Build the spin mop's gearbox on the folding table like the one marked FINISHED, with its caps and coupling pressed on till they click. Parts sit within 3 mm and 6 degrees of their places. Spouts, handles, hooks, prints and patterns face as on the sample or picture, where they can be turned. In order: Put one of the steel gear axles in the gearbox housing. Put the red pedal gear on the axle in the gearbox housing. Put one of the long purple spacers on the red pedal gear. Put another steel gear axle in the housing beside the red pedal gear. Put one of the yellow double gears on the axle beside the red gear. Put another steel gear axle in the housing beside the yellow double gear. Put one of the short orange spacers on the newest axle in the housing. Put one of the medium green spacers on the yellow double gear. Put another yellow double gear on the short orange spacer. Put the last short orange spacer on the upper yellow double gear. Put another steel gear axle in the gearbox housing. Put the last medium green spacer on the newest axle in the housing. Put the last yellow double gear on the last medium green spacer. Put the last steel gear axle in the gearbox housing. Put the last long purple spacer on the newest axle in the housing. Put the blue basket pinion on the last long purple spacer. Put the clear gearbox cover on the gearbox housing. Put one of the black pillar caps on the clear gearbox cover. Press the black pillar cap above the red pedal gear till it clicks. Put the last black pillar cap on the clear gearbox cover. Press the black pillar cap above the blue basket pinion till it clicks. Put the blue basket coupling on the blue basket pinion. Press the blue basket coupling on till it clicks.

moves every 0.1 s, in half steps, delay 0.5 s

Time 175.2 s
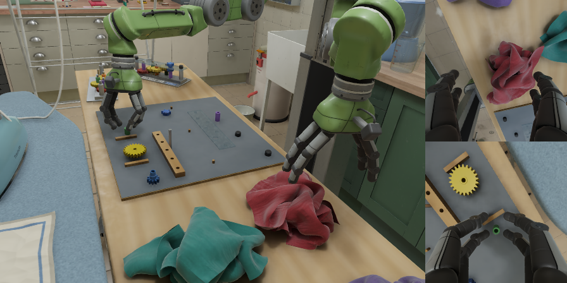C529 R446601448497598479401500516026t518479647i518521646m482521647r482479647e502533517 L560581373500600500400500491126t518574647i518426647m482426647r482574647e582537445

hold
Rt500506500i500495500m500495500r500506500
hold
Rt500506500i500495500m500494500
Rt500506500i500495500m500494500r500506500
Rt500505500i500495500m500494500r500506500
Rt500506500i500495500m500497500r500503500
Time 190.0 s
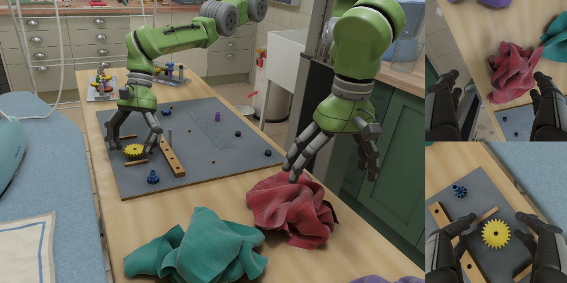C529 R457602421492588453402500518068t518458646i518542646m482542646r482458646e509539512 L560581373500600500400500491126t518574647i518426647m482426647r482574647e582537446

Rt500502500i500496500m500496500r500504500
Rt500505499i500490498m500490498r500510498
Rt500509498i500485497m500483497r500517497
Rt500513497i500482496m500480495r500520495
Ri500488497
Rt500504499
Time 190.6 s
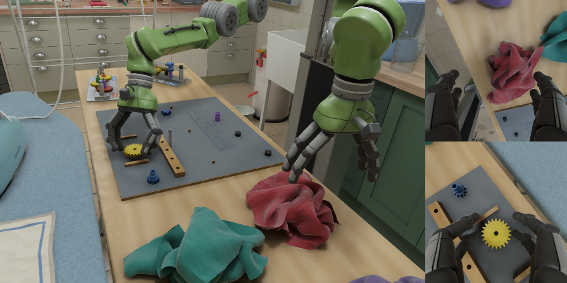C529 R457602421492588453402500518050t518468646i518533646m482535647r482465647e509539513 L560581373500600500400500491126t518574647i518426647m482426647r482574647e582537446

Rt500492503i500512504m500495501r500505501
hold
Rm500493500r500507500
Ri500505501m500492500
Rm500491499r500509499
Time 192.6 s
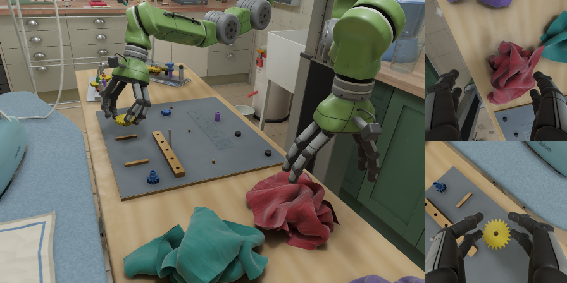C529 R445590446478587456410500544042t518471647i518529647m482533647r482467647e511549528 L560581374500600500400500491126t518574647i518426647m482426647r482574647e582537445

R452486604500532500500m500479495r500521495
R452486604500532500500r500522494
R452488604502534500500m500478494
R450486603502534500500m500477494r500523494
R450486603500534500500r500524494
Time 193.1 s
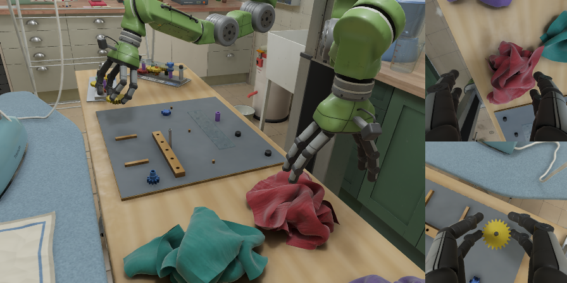C529 R431586473467588465428500569042t518471647i518529647m482533647r482467647e511552540 L560581374500600500400500491126t518574647i518426647m482426647r482574647e582537445

R452486604500534500500m500476493r500524493
R453486602502532500500m500475493r500525493
R452488604502532500500
R452490604500534500500m500474493r500526493
R454492604500534500500m500473493r500527492e476494524
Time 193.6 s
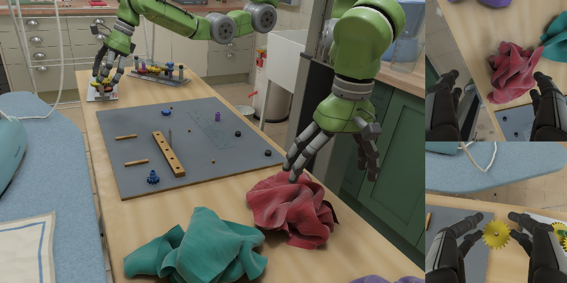C529 R418583500458588476451501587042t518471647i518529647m482533647r482467647e509552549 L560581374500600500400500491126t518574647i518426647m482426647r482574647e582537445

R455492600502532502500m500473492e474494524
R458496592502530502500m500472492r500528492e476492522
R464500583500526500500e476490520
R470506570500522500500m500471492r500529491e479494517
R474512559502520500500m500471491r500530491e484496513
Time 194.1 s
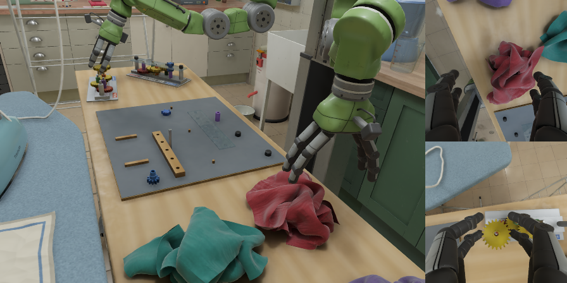C529 R405580527453588489479501598042t518471647i518529647m482533647r482467647e504549556 L560581374500600500400500491126t518574647i518426647m482426647r482574647e582537445

R483518544502514500500m500470491e490500511
R491524527500508500500r500531490e495508507 Le498498498
R496520513500504502500m500469490
R499514504m500468490r500532490
R502506500
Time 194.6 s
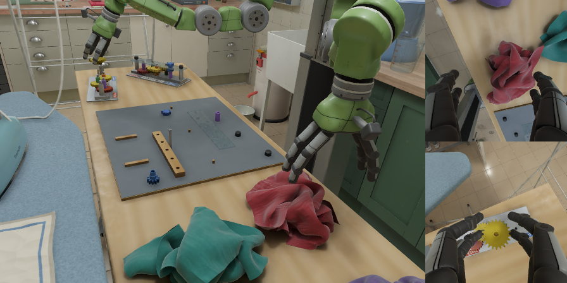C529 R395581547452588501502500600042t518471647i518529647m482532647r482467647e498548561 L560581374500600500400500491126t518574647i518426647m482426647r482574647e582538445

Rm500467490r500533489
Rm500467489r500534489
hold
R502498502m500466489r500535488
hold
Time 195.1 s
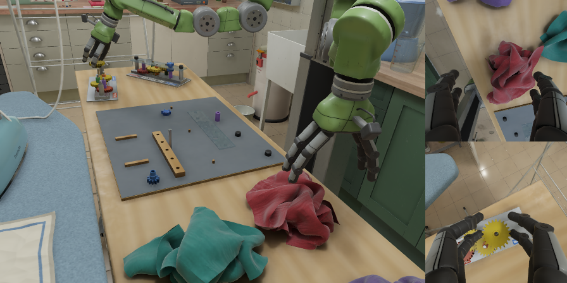C529 R394586550452588503505500600042t518471647i518529647m482532647r482467647e498549562 L560581374500600500400500491126t518574647i518426647m482426647r482574647e582537445

R502500502m500465488r500536488
R502502502r500536487
R504504501m500464488r500537487
R504504501m500464487
R502506500m500463487r500538486
R502506502
R502506502m500462487
Rm500462486r500539485
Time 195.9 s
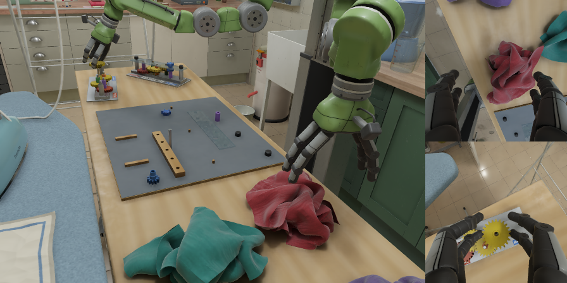C529 R394587551452588503505500600042t518471647i518529647m482532647r482468647e498550562 L560581374500600500400500491126t518574647i518426647m482426647r482574647e582537445

Rm500461486
hold
hold
Rm500461485
hold
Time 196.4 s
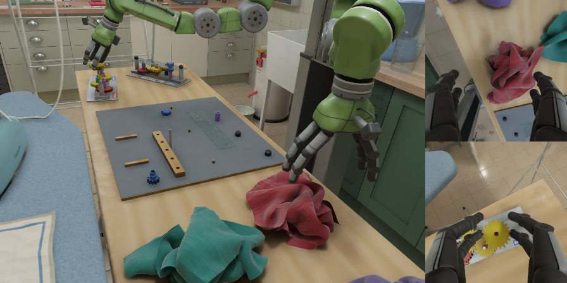C529 R394588551452588503505500600042t518471647i518529647m482532647r482468647e499550562 L560581374500600500400500491126t518574647i518426647m482426647r482574647e582537445

R502498500r500540484
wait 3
R502506500
R502512500m500461484
R502516502
R502514502
R502512502
R502506502500502500500
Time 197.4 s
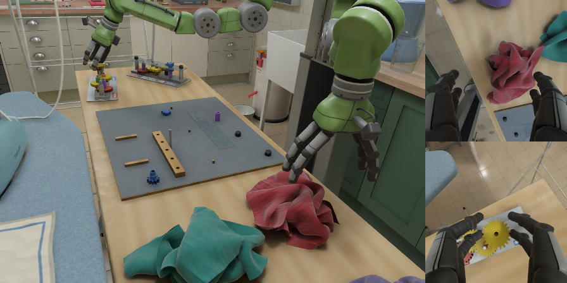C529 R394589550452588503505500600042t518471647i518529647m482532647r482468647e499550562 L560581374500600500400500491126t518574647i518426647m482426647r482574647e582537445

R504504503500516500500
R504502503500530500500
R502502502500538500500
R502500502500538500500
R503500505500538500500
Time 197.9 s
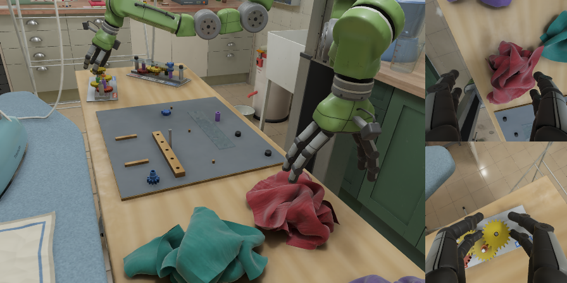C529 R394592550452588503507500600042t518471647i518529647m482532647r482468647e499552562 L560581374500600500400500491126t518574647i518426647m482426647r482574647e582537445

R503500505500536500500
R502502502500524500500
R502506502
hold
hold
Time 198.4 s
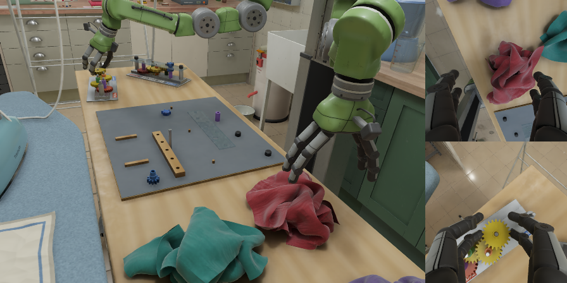C529 R394593551455588517536500593042t518471647i518529647m482532647r482468647e497549558 L560581374500600500400500491126t518574647i518426647m482426647r482574647e582538445

hold
hold
R502500502t500496500i500504500m500464486r500537486
Rt500491500i500509500m500469488r500531488
Rt500491500i500510500m500472489r500529489
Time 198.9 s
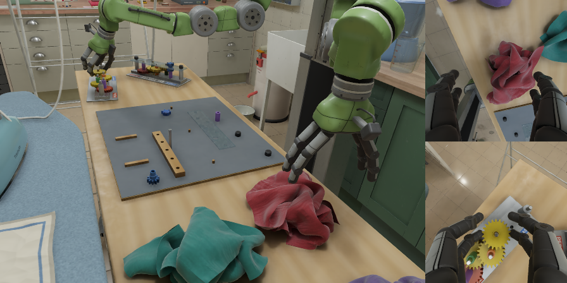C529 R394594552457588522546500589042t518471647i518529647m482532647r482468647e496548557 L560581374500600500400500491126t518574647i518426647m482426647r482574647e582537445

Rm500473490r500528490
Rt500497500m500474491r500526491
Rm500475492r500525491
Rm500476492r500524492
Rm500477493r500523493
Rm500478494r500521494
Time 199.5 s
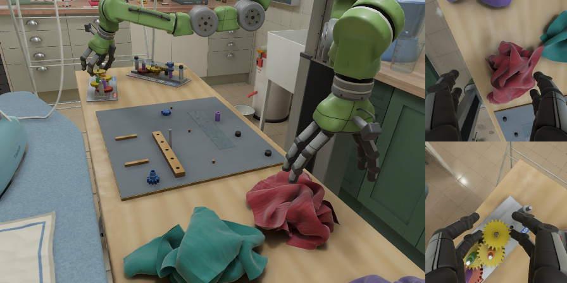C529 R394594552457588522546500589060t518462647i518538647m482533646r482468646e496548557 L560581374500600500400500491126t518574647i518426647m482426647r482574647e582537445

Rm500479494r500520494
Rm500481495r500519495
Rm500482495r500518495
Rm500483496r500517496
Rm500484496r500516496
Rm500485497r500514497
R502498500m500487497r500513497
R502490500m500488498r500512498
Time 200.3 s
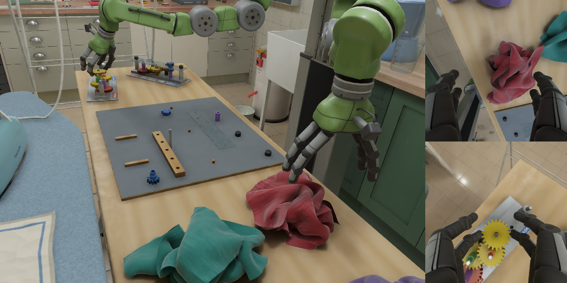C529 R394594552457588522546500589063t518461647i518539647m482533646r482467645e496548557 L560581374500600500400500491126t518574647i518426647m482426647r482574647e582537445

R502480500m500489498r500511498
R507468497500498500500m500490499r500510499
R512462488500494500500t500503500i500497500m500493500r500507500
R523464469500486502500t500508500i500492500m500498501r500501501
R535470451500478502500t500512500i500488500m500499500r500500501
R550476433500472502500t500512500i500488500m500499500
R558480420502466502500t500512500i500488500r500500499
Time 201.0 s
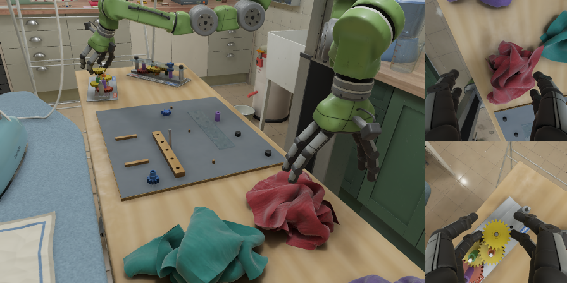C529 R395591551457588522545500589063t518461647i518539647m482533646r482467646e496547557 L560581374500600500400500491126t518574647i518426647m482426647r482574647e582537445

R563486411502462502500t500500499i500499499m500497499r500504499
R564488409500460500500t500501499i500495498m500490498r500511498
R564490409500460500500t500505497i500490496m500482496r500518496
R564492409500460502500t500511497i500484495m500478495r500522495
R566496410500460502500i500488496
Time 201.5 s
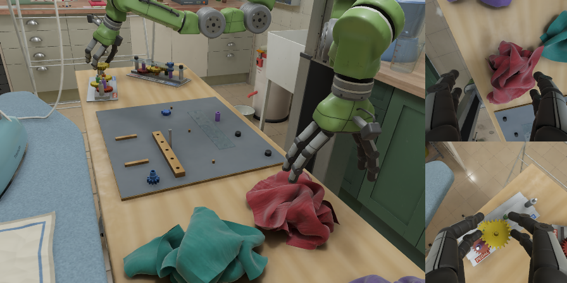C529 R404583537452587513526500597034t518476647i518525647m482535647r482465647e505550554 L560581374500600500400500491126t518574647i518426647m482426647r482574647e582537445

R566496410498460502500t500504499i500494498
R566494410498460502500i500499500r500521495
R566496410498460502500
R566496410498460502500
R565496412498460502500
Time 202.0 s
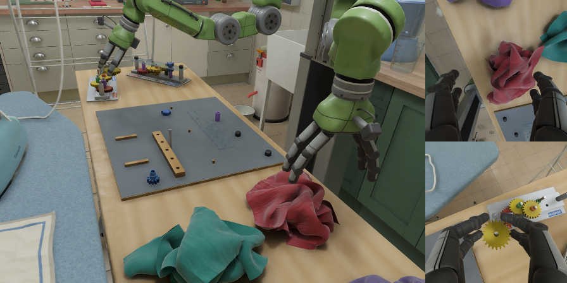C529 R422581510448585494487499599009t518485643i518510641m482533646r482467646e516554551 L560581374500600500400500491126t518574647i518426647m482426647r482574647e582537445

R565494412498460502500
R565494412498460502500
R566494410498460502500
R565494412498460502500
R565496414498460500500
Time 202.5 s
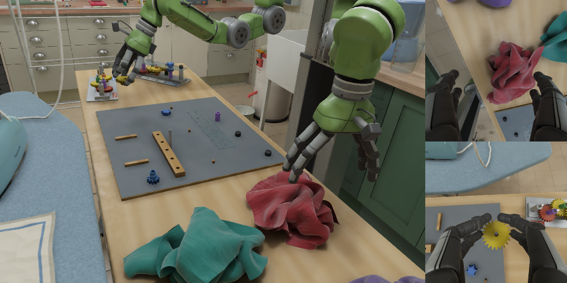C529 R440580485452584475453500588009t518485643i518510642m482533646r482467646e524556548 L560581373500600500400500491126t518574647i518426647m482426647r482574647e582537445

R565496414496460499500
R565498414496460501500
R565500415496460501500
R560502421496464501500
R554504430498468500500
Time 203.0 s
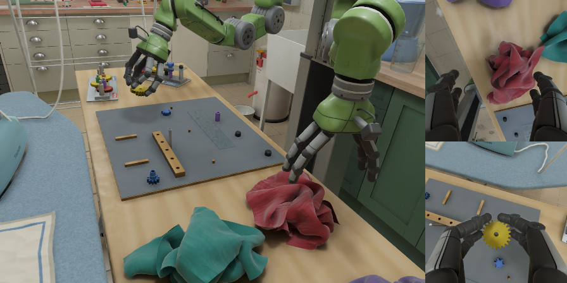C529 R457579461463583459425500566009t518485643i518510642m482533646r482467646e527555542 L560581373500600500400500491126t518574647i518426647m482426647r482574647e582537445

R546508441498472500500
R538512452496476499500
R530516464496482499500
R520516475498488502500
R512516488500492502500
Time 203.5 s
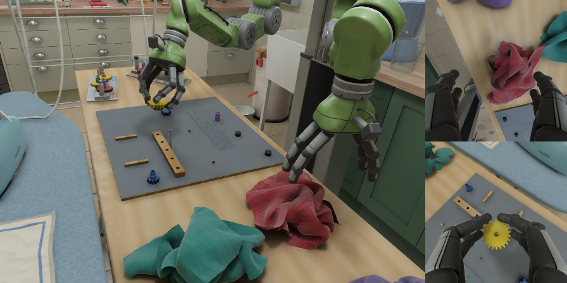C529 R473580439478582448408500539009t518485643i518510642m482533646r482467646e528553534 L560581373500600500400500491126t518574647i518426647m482426647r482574647e582538445

R507512495
R504506501
R502502502
hold
hold
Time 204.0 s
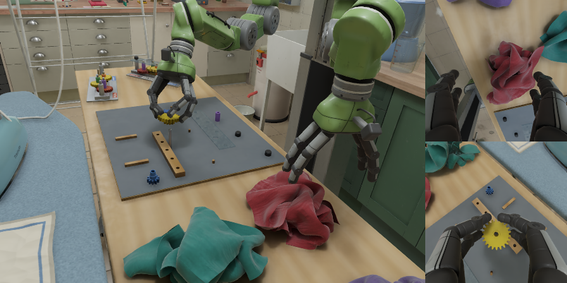C529 R478584431484582444404500527009t518485643i518510642m482533646r482467646e528553530 L560581374500600500400500491126t518574647i518426647m482426647r482574647e582537445

hold
hold
R501498504
hold
R499496504
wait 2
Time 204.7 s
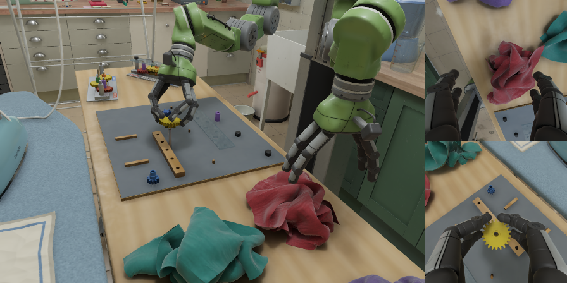C529 R479585431484581444404500527009t518485643i518510642m482533646r482467646e528553530 L560581373500600500400500491126t518574647i518426647m482426647r482574647e582537445

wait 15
R503506505
R503514507
R503522507
R501522506
R501524504
R500520502
R502514502
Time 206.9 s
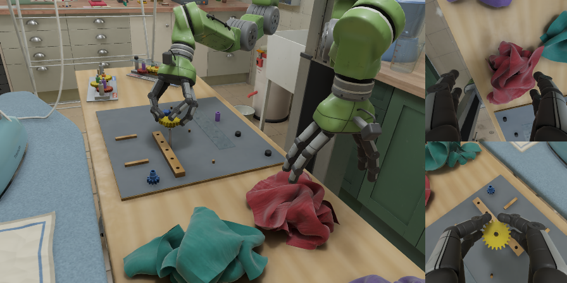C529 R479586431484581444404500527009t518485643i518510642m482533646r482467646e528554530 L560581373500600500400500491126t518574647i518426647m482426647r482574647e582537445

R501508504
hold
hold
R502498502t500497501i500504501m500483496r500517496
Rt500498500i500502500m500481495r500519495
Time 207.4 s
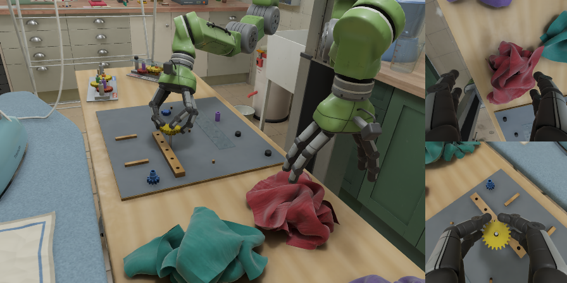C529 R479592432484582444404500527009t518485643i518510642m482533646r482467646e528556531 L560581373500600500400500491126t518574647i518426647m482426647r482574647e582537445

Rt500500499i500499500m500480495r500521495
Rm500479495
Rt500501500
hold
hold
hold
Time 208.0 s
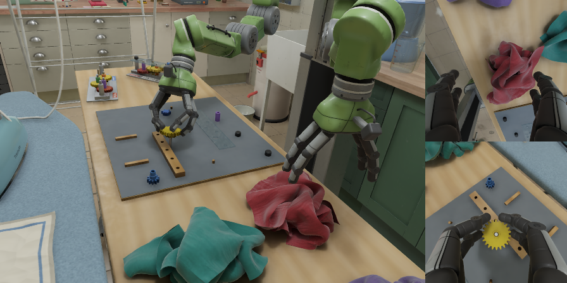C529 R479593432484581444404500527011t518484643i518511642m482533646r482467646e529557531 L560581373500600500400500491126t518574647i518426647m482426647r482574647e582537445

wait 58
Rt500497501i500504501m500484496r500516496
Rt500499500i500501500m500480495r500520495
Rt500501500i500500499m500479495r500521495
Ri500498499
hold
hold
hold
hold
hold
hold
hold
hold
hold
hold
hold
hold
hold
hold
hold
hold
hold
hold
hold
hold
hold
hold
hold
hold
hold
hold
hold
hold
hold
hold
hold
hold
hold
hold
hold
hold
hold
hold
hold
hold
hold
hold
hold
hold
hold
hold
hold
hold
hold
hold
hold
hold
hold
hold
R502490502
R502480502
R502468502
R502464502
R502470502
R501480504
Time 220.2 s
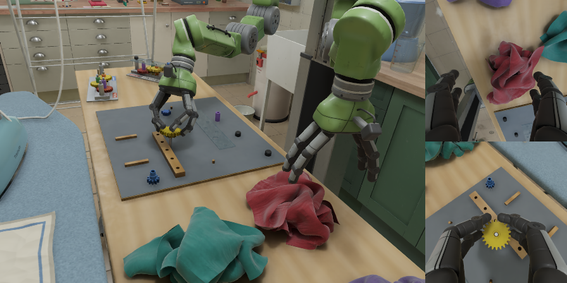C529 R479592432484581444404500527009t518485643i518510641m482533646r482467646e529556531 L560581373500600500400500491126t518574647i518426647m482426647r482574647e582537445

hold
hold
hold
hold
hold
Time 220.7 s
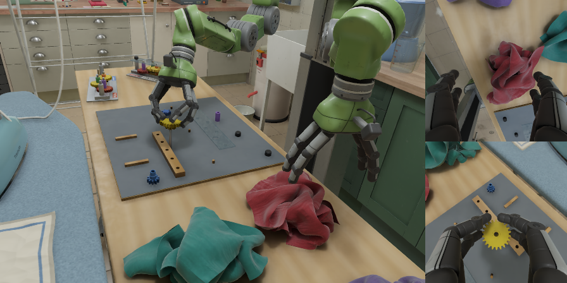C529 R479586432484581444404500527009t518485643i518510641m482533646r482467646e528554531 L560581374500600500400500491126t518574647i518426647m482426647r482574647e582537445

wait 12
R502500502
R501502504
R501508506
R501512506498500498500
R501518506
R501522504
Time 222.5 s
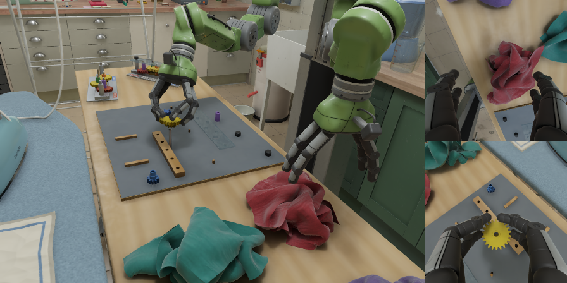C529 R479585432484581444404500527009t518485643i518510641m482533646r482467646e528554531 L560581373500600500400500491126t518574647i518426647m482426647r482574647e582537445

R503524505
R502522502
R502516502
R500510502
hold
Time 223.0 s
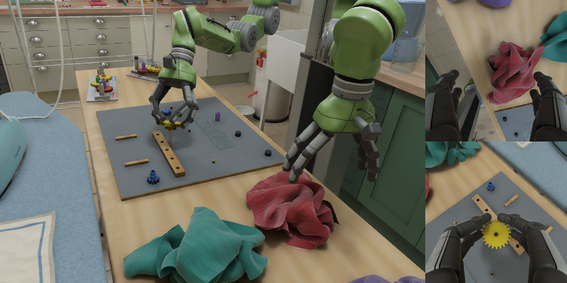C529 R479589433485581444404501527009t518485643i518510641m482533646r482467646e528555532 L560581374500600500400500491126t518574647i518426647m482426647r482574647e582537445

hold
Rt500497501i500504502m500483497r500517497
Rt500499500i500502501m500481496r500519496
R502498502i500499500m500480495r500521495
Rt500502499i500498499m500479495
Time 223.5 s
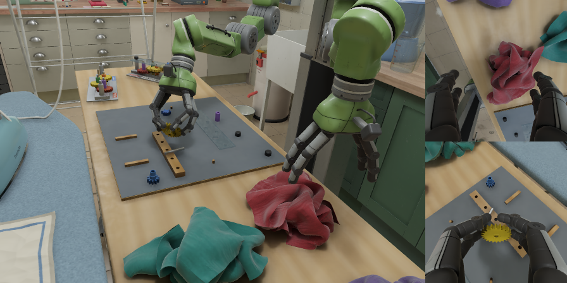C529 R479593433485581444404501527009t518485643i518510641m482533646r482467646e529557532 L560581373500600500400500491126t518574647i518426647m482426647r482574647e582537445

hold
hold
hold
hold
hold
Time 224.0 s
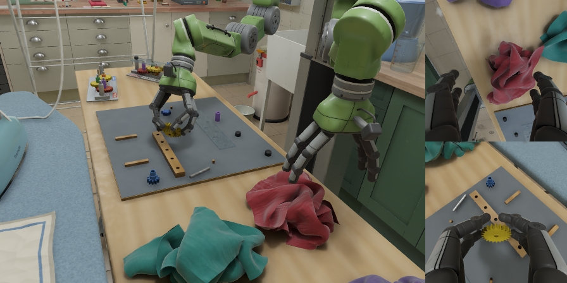C529 R479593433485581444404501527010t518484643i518510642m482533647r482467646e529557532 L560581373500600500400500491126t518574647i518426647m482426647r482574647e582537445

hold
hold
hold
hold
hold
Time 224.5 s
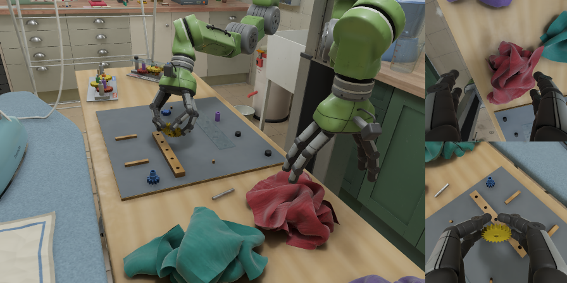C529 R479593433485581444404501527009t518485643i518510641m482533647r482467646e529557532 L560581374500600500400500491126t518574647i518426647m482426647r482574647e582537445

hold
hold
hold
hold
hold
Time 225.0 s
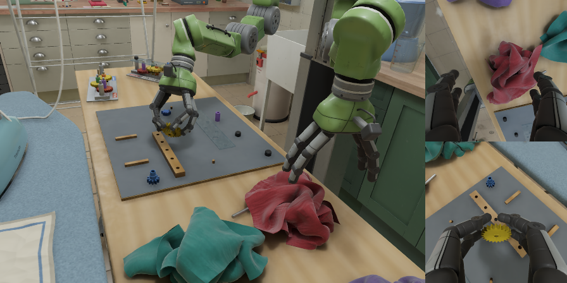C529 R479593433485581444404501527009t518485643i518510641m482533647r482467646e529557532 L560581373500600500400500491126t518574647i518426647m482426647r482574647e582537445

hold
hold
hold
hold
hold
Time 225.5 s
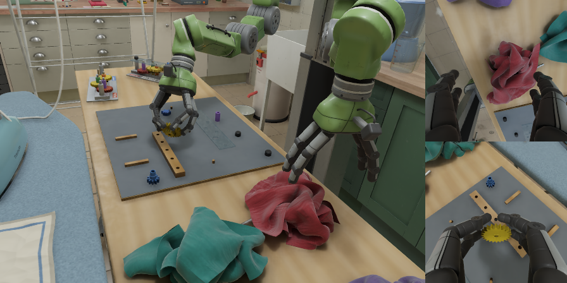C529 R479593433485581444404501527009t518485643i518510641m482533647r482467646e529557532 L560581373500600500400500491126t518574647i518426647m482426647r482574647e582537445

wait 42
Rt500496502i500505502m500484497r500516497
Rt500498501i500502501m500481496r500519496
Rt500500499i500499500m500480495r500521495
Rt500502499i500497499m500479495
hold
hold
hold
hold
hold
hold
hold
